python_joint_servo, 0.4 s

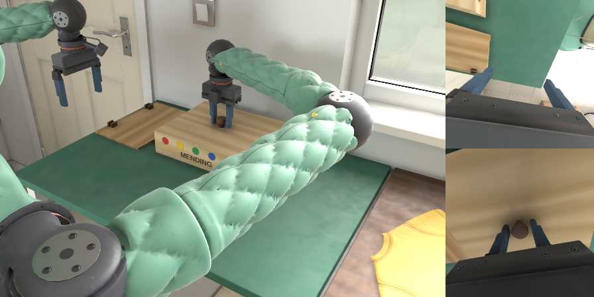R joints 96 19 -94 83 -84 88 -116, 849 48 92, 0 0 -100, 1 -100 0, 43. L joints 108 68 -88 129 107 -100 -28, 558 310 223, 0 0 -100, -100 0 0, 108. Torso joints 490. Base. Camera -141 -595 671, 73 47 -50, 54 -84 0
right.servo_j([1.682, 0.327, -1.648, 1.455, -1.472, 1.539, -2.026])
right.gripper.move(0.043)
left.servo_j([1.879, 1.195, -1.529, 2.253, 1.865, -1.743, -0.483])
left.gripper.move(0.108)
torso.move(0.490)
base.move(0.000, 0.000, 0.000)

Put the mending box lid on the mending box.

right.servo_j([1.687, 0.329, -1.643, 1.456, -1.466, 1.545, -2.028])
right.gripper.move(0.050)
